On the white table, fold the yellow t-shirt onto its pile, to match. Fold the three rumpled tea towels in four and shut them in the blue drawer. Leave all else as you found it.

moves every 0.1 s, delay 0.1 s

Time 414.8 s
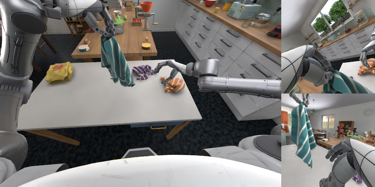C553 R525599354432573494455465582059t512514634i525588636m507589635r489589631e642563286 L465542358530591529435542437000t518452632i525438635m506440634r489443631e376570306

R489503504491508509500 L497489500t501488495
R488502504491508510500 L497489499t501488495
R488503504491508510500 L496489499t501488495
R489503504490508510500 L496489499t501488495
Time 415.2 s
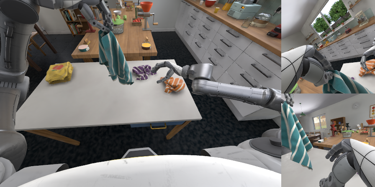C553 R520600356422562493469472591059t512514634i525588636m507589635r489589631e639579285 L464538359530591529435542437000t518452632i524438635m506440634r489443631e375567306

R489503504490509510500 L497488499t501488495
R489503503491509510500 L497488500t501488495
R489504503491508509500 L497489500t501488495
R488504503491508509500 L497489499t501488495
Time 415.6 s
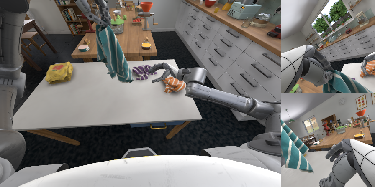C553 R516600358414550495483481597059t512514634i525588636m507589635r489589631e634592284 L463534359530591529435542437000t518452632i525438635m506440634r489443631e376564307

R488503503491508510500 L496489499t501488495
R489502503491507509500 L497490499t501488495
R490502502492507508500 L498491499t501488495e503497503
R492502502494505506500 L498492499t501488495e503499503
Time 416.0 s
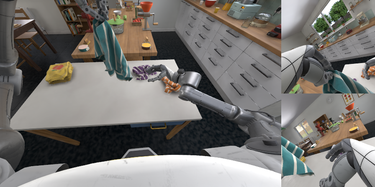C553 R510602360407536499497495600059t512514634i525588636m507589635r489589631e624610281 L462530359530591529435542437000t518452632i524438635m506440634r489443631e376560308

R495501501496504504500 L499494499t501488495
R497500500498502502500 L499496499t501488495
Lt501488495
Lt501488495
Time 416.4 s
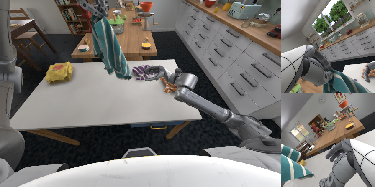C553 R508602361405531501502500600059t512514634i525588636m507589635r489589631e621614281 L461528360531591529435542437000t518452632i525438635m506440634r489443631e376559308

Lt501488495
Lt501488495
Lt501488495
Lt501488495
Lt501488495
Lt501488495
Lt501488495
Lt501488495
Lt501488495
Lt501488495
Lt501488495
R499500499500500501500t501503500i500498500m500498500r500498500 Lt501488495
R495504499500501503500t501504500i500495500m500495500r500495500 Lt501488495
R490509499500501505500t501507499i500497500m500499500 Lt501488495
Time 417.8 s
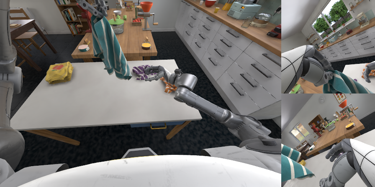C553 R508603361405530502502500600057t513515634i525587636m507588635r489588631e621614280 L461528360530591529435542437000t518452632i524438635m506440634r489443631e376559308

R484514499501502508500t500501500i500499500m500499500r500499500 Lt501488495
R480516499501502510500t500501500i500498500m500499500r500499500 Lt501488495
R477516499501502511500t500508499i500494499m500496499 Lt501488495
R477513500500502511500t500499500i500499500m500499500 Lt501488495
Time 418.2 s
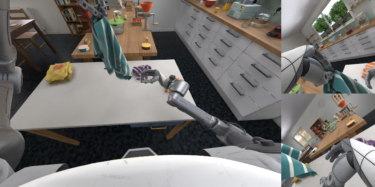C553 R499609362401516504504499600048t514520634i525583635m507584635r489585631e606629274 L461528360530591529435542437000t518452632i524438635m506440634r489443631e376559308

R476510500500502511500t500498500m500499500 Lt501488495
R476507500500502510500 Lt501488495
R476503500501502506500 Lt501488495
R475501500 Lt501488495
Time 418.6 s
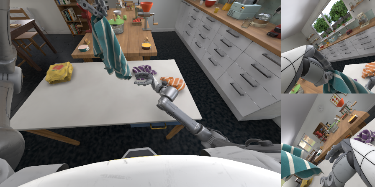C553 R489612362400503507507500600049t513518634i525584636m507584635r489584632e591639269 L461528360530591529435542437000t518452632i524438635m506440634r489443631e376559308

R476500501e477506506 Lt501488495
R479500501e481504508 Lt501488495
R484499500e484503505 Lt501488495
R489499500e487503503 Lt501488495
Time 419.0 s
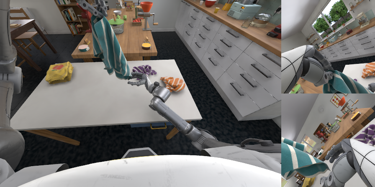C553 R481612363400503507507499600049t513518634i525584636m507584635r489584632e583641271 L461528360531591529435542437000t518452632i524438635m506440634r489443631e377559308

R494499499 Lt501488495
Lt501488495
R501499499 Lt501488495
Lt501488495
Lt501488495
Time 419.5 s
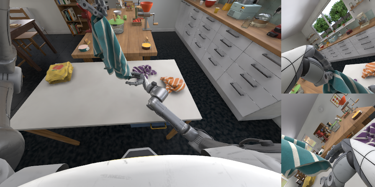C553 R478612363400503507507499600049t513518634i525584636m507584635r489584632e580642271 L461528360531591529435542437000t518452632i524438635m506440634r489443631e377559308

Lt501488495
R501499499 Lt501488495
Lt501488495
Lt501488495
R501499499 Lt501488495
Lt501488495
Lt501488495
Rt501503500i500496500m500497500r500496500 Lt501488495
Rt500503500i500498500m500499500 Lt501488495
Rt501509499i500495499m500498500 Lt501488495
Rt500502500i500498500m500498500 Lt501488495
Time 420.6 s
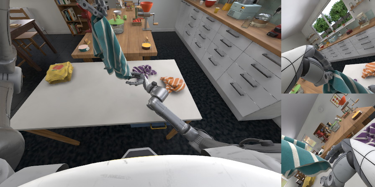C553 R478612363400503507507499600045t514520634i525581636m506582635r489581632e580642271 L461528360531591529435542437000t518452632i524438635m506440634r489443631e377559308

Rt500503500i500497500 Lt501488495
Rt500508498i500494499m500497499 Lt501488495
Rt500501500i500498500m500498500r500496500 Lt501488495
Rt500498500i500501500r500495500 Lt501488495
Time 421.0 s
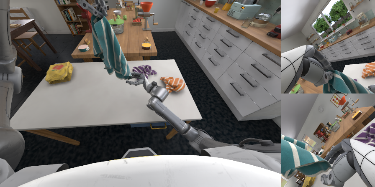C553 R478612363400503507507499600033t515528633i525575635m506579635r489580632e580642271 L461528360531591529435542437000t518452632i524438635m506440634r489443631e377559308

Rt499501500i500499500 Lt501488495
Rt500498500i500499500r500499500 Lt501488495
Ri500501500 Lt501488495
Rt500504500i500498500m500498500 Lt501488495
Rt501512498i499494499m500496499 Lt501488495
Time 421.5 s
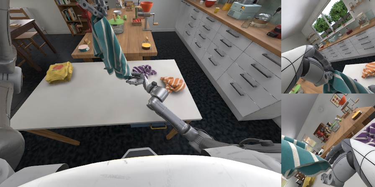C553 R478612363400503507507499600036t514525633i525576635m506578635r489576632e580642271 L461528360531591529435542437000t518452632i524438635m506440634r489443631e377559308

Rt501516497i499491498m500495499 Lt501488495
Rt499496501i500502500m500499500 Lt501488495
Ri501505501m500501501 Lt501488495
Rt499494503i501501502m500499501r500496500 Lt501488495
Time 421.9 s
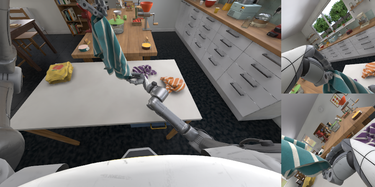C553 R478612363400503507507499600024t516533633i524572634m506574634r489576632e580642271 L461528360531591529435542437000t518452632i524438635m506440634r489443631e377559308

Rt500499501i500501501m500501501 Lt501488495
Rt501507499i500497500m500498500r500496500 Lt501488495
Rt500501500m500497500 Lt501488495
Rt501503500i500494500m500495500r500496500 Lt501488495
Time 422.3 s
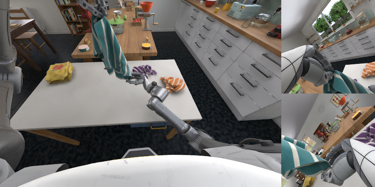C553 R478612363400503507507499600028t515530634i525573636m506575635r489572632e580642271 L461528360531591529435542437000t518452632i524438635m506440634r489443631e377559308

Rt500502500m500495500r500496500 Lt501488495
Rt500501500i500499500m500499500 Lt501488495
Rt500507498i500497499m500498499 Lt501488495
Rt500500501i500499500m500498500 Lt501488495
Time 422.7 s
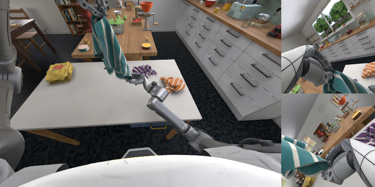C553 R478612363400503507507499600019t516533634i525568636m506569635r489568632e580642271 L461528360531591529435542437000t518452632i524438635m506440634r489443631e377559308

Rt500501500i500498500m500499500 Lt501488495
Rt500506499i499496499m500498500 Lt501488495
Rt500502500i500499500m500499500 Lt501488495
Rt500505498i500498499m500498499r500495500 Lt501488495
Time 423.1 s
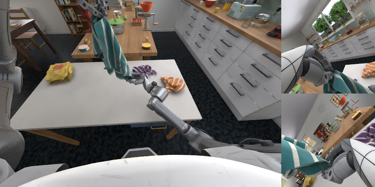C553 R478612363400503507507499600012t517538633i524565635m506568635r489568631e580642271 L461528360531591529435542437000t518452632i524438635m506440634r489443631e377559308

Rt499497501i501501501m500499500r500498500 Lt501488495
Rt500500501i500498501m500496501r500496500 Lt501488495
Rt500501500i500499500m500499500 Lt501488495
Rt500499500i500499500 Lt501488495
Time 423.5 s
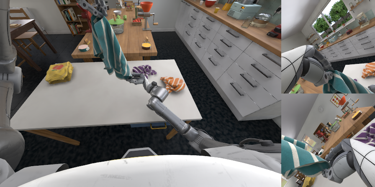C553 R478612363400503507507499600011t516537634i525564636m506565636r489564632e580642271 L461528360531591529435542437000t518452632i524438635m506440634r489443631e377559308

Rt500501500i500499500m500499500 Lt501488495
Rt500506499i500495499m500497500r500496500 Lt501488495
Rt501513496i499492497m500495499r500495500 Lt501488495
Rt500499500i500499500m500499500r500498500 Lt501488495
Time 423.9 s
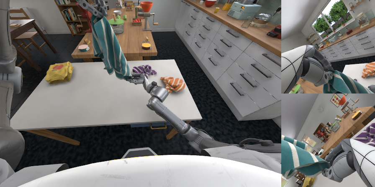C553 R478612363400503507507499600001t518544633i525559634m506562635r489560632e580642271 L461528360531591529435542437000t518452632i524438635m506440634r489443631e377559308

Rt500498501i500499501m500497500r500497500 Lt501488495
Rt499494502m500496501r500495500 Lt501488495
Ri500496500r500494500 Lt501488495
Ri500495500m500495500r500494499 Lt501488495
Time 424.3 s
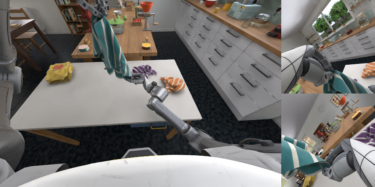C553 R478612363400503507507499600003t517539634i525558635m506558636r489555632e580642271 L461528360531591529435542437000t518452632i524438635m506440634r489443631e377559308

Rm500494500 Lt501488495
Ri500495500m500494500r500498500 Lt501488495
Rt500504499i500498499m500499499 Lt501488495
Rt501512497i499495498m500498498 Lt501488495
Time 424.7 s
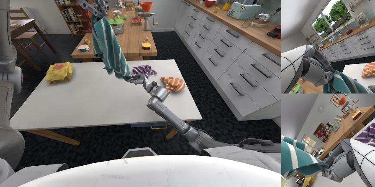C553 R478612363400503507507499600000t516537635i525553635m506553636r489552631e580642271 L461528360531591529435542437000t518452632i524438635m506440634r489443631e377559308

Rt502519494i498492497m500496497 Lt501488495
Rt502521493i498493497 Lt501488495
Rt502521493 Lt501488495
Rt502520493 Lt501488495
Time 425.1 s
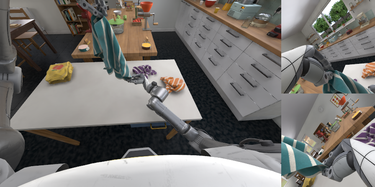C553 R478612363400503507507499600000t517539635i524553635m507556636r489552632e580642271 L461528360531591529435542437000t518452632i524438635m506440634r489443631e377559308

Rt502520493i498491496m499493497 Lt501488495
Rt502520493 Lt501488495
Rt502520493 Lt501488495
Rt502519493 Lt501488495
Rt502519493 Lt501488495
Rt502519493 Lt501488495
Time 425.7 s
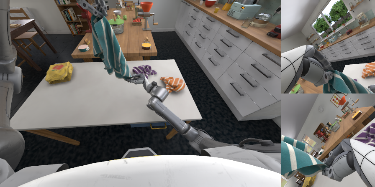C553 R478612363400503507507499600000t517539635i525553635m507556636r489552632e580642271 L461528360531591529435542437000t518452632i524438635m506440634r489443631e377559308

Rt502519493 Lt501488495
Rt502519493 Lt501488495
Rt502519493 Lt501488495
Rt502519493 Lt501488495
R501499499t502519493 Lt501488495
R505495500500499497500t502519493 L498502499t501488495
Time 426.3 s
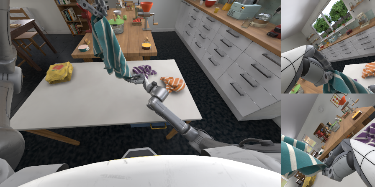C553 R478612363400503507507499600000t517539635i525553635m507556636r489552632e580642271 L461528360531591529435542437000t518452632i524438635m506440634r489443631e377559308

R510488501500499494500t502519493 L494505498499499501500t501488495
R516481503501498490500t502519493 L491508498t501488495
R519476503502497487500t502519493 L488510497499499502500t501488495
R521473504502497485500t502519493 L487512497498498503500t501488495
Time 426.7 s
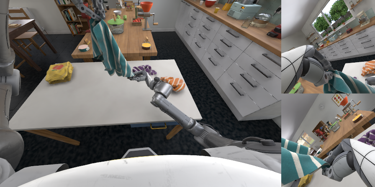C553 R484606364401517505504498600000t517539635i525553635m507556636r489551632e591634281 L457531359529591528435540435000t518452632i524438635m506440634r489443631e374562305

R520471504502497484500t502519493 L488513497497498502500t501488495
R519470504503497484500t502519493 L489513498498498502500t501488495
R518470504502497485500t502519493 L489513498498498502500t501488495
R517470504502497485500t502519493 L491514498498498503500t501488495
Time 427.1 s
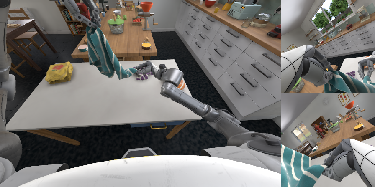C553 R492596366407536502500494600000t517539635i525553635m507556636r489551632e603621292 L453537359525593527436537432000t518452632i524438635m506440634r489443631e371563302

R515469503502497484500t502519493e526443533 L494515497498498503500t501488495
R513469503502497484500t502519493e521441531 L496515498498498502500t501488495
R511468503502497485500t502519493e516442527 L497516499498498502500t501488495
R509467502504498485500t502519493e510446524 L498516499498497502500t501488495
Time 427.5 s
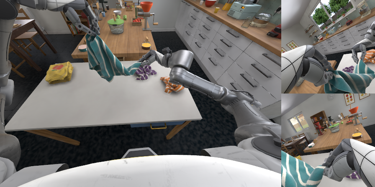C553 R499583368418558500494492599000t517539635i525553635m507556636r489551632e616593308 L450545358521595524437532429000t518452632i524438635m506440634r489443631e368567298

R509467502506499485500t502519493 L500516498498497502500t501488495
R508467502506499485500t502519493 L501517498498497502500t501488495
R507466501506499486500t502519493 L501517499498497502500t501488495
R507465501507499486500t502519493 L501518499498497502500t501488495
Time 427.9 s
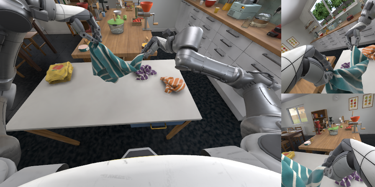C553 R502571369431572504491486599000t517539635i525553635m507556636r489551632e617577314 L449551358518596522439528426000t518452632i524438635m506440634r489443631e368569297

R507465501507499486500t502519493 L502519499498497501500t501488495
R506464501506499486500t502519493 L503519499498497501500t501488495
R505464501506499486500t502519493 L503520499498496502500t501488495
R505463501507499485500t502519493 L504520499498496502500t501488495
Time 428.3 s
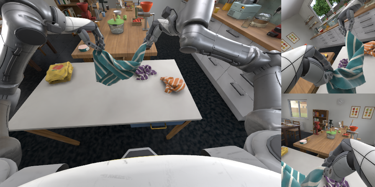C553 R506555371449585511485478596000t517539635i525553635m507556637r489551632e616555320 L450561358514597519443524421000t518452632i524438635m506440634r489443631e368574296

R505463501507499485500t502519493 L505520499498497501500t501488495
R503462501507500486500t502519493 L506521500498497501500t501488495
R502462500507500486500t502519493e487462506 L507522500498497502500t501488495
R501464500506499487500t502519493 L508520499498497502500t501488495
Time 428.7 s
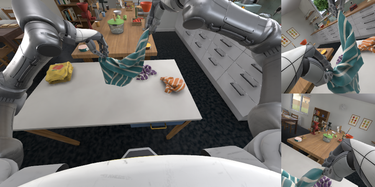C553 R508540372468593520479472594000t517539634i525553635m507556637r489551632e611538323 L452570359511598517446520418000t518452632i524438635m506440634r489443631e370578296

R500467499505499488500t502519493 L509518499499497501500t501488495
R500474499505500490500t502519493 L508515499499498501500t501488495
R500481500504500493500t502519493 L506511499499499501500t501488495
R500488500502500496500t502519493 L503506499t501488495
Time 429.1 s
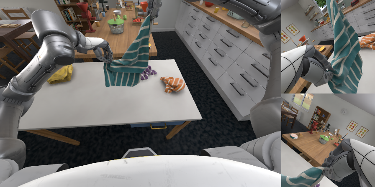C553 R509529373482595526474470592000t517540634i525553635m507556637r489551632e606527325 L455577359509598515449518416000t518452632i524438635m506440634r489443631e372582297

Rt502519493 Lt501488495
Rt502519493 L501499499t501488495
Rt502519493 Lt501488495
Rt502519493 Lt501488495
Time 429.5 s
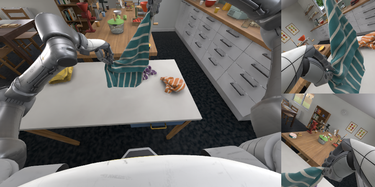C553 R509528373483595527474470592000t517540634i525553635m507556637r489551632e605526325 L456578359509598515449518416000t518452632i524438635m506440634r489443631e372582297

Rt502519493 Lt501488495
Rt502519493 Lt501488495
Rt502519493 Lt501488495
Rt502519493 Lt501488495
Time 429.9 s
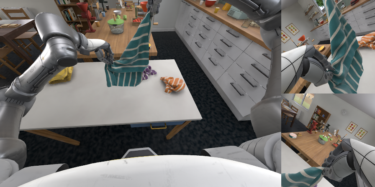C553 R509528373483595527474470592000t517540634i525553635m507556637r489551632e605526325 L456578359509598515449518416000t518452632i524438635m506440634r489443631e372582297

Rt502519493 Lt501488495
Rt502519493 Lt501488495
Rt502519493 Lt501488495
Rt502519493 L501499499500499500500t501488495
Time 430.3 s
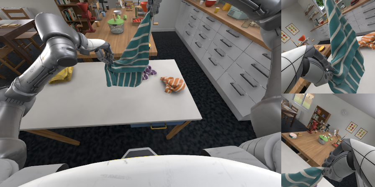C553 R509528373483595527474470592000t517540634i525553635m507556637r489551632e605526325 L456578359509598515449518416000t518452632i524438635m506440634r489443631e372582297

Rt502519493 L498497498499498500500t500494497i499507497m501499499r500496501
Rt502519493 L494495496498497501500t499501500i500502499m501497500r500496500e500498501
Rt502519493 L489494494497496500500t498510502i500498500m501495501r500492500
Rt502519493 L486495494495495497500t497516502i500493500m500492501r500491499
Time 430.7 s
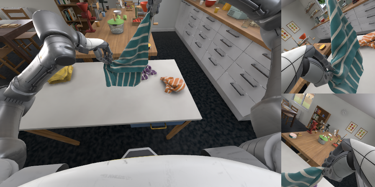C553 R509528373483595527474470592000t517540634i525553635m507556637r489551632e605526325 L454577358508599514451516414000t518453632i525438635m507438634r489439631e372582297

R500499498t502519493 L484496494493495493500t497519502i500488501m500490501r500490500
Rt502519493 L484498494492494490500t497515501i500488501m500489501r500489500
Rt502519493 L484500494492494488500t498512500i500489500m500489500r500488500
Rt502519493 L486501494493494488500t498510500i500490500m500489500r500488500
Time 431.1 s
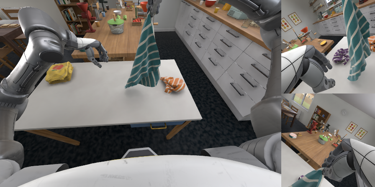C553 R509528373483595527474470592000t517540634i525553635m507556637r489551632e605526325 L447576355521598503461512408034t514474634i525424636m507424636r489424631e367583291

Rt502519493 L487503494492494488500t498510500i500490500m500490500r500489500
Rt502519493 L488504494492494488500
Rt502519493 L489506494492494488500
Rt502519493 L490508493492494488500
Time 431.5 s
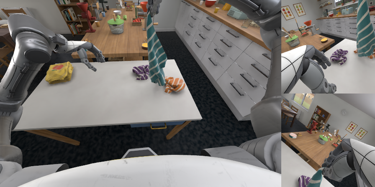C553 R509528373483595527474470592000t517540634i525553635m507556637r489551632e605526325 L443577353537593496470508405053t513484634i525415636m507415636r489414631e365587285

Rt502519493 L492509494493494488500
Rt502519493 L494510494494494489500
Rt502519493 L496509495495496492500
Rt502519493 L498507496496497494500
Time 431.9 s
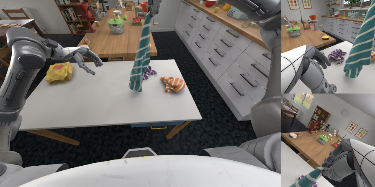C553 R509528373483595527474470592000t517540634i525553635m507556637r489551632e605526325 L440582350553584491480502402054t513484634i525414636m507414636r489414631e363595276

Rt502519493 L499504498497498496500
Rt502519493 L500501499
Rt502519493
Rt502519493
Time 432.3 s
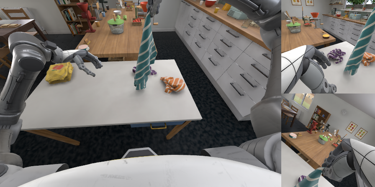C553 R509528373483595527474470592000t517540634i525553635m507556637r489551632e605526325 L440583350557582489482500402054t513484634i525414636m507414636r489414631e363596274

Rt502519493
Rt502519493
Rt502519493
Rt502519493
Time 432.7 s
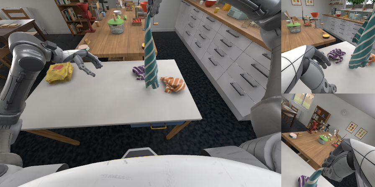C553 R509528373483595527474470592000t517540634i525553635m507556637r489551632e605526325 L440583350557582489482500402054t513484634i525414636m507414636r489414631e363596274

Rt502519493
Rt502519493
Rt502519493
Rt502519493
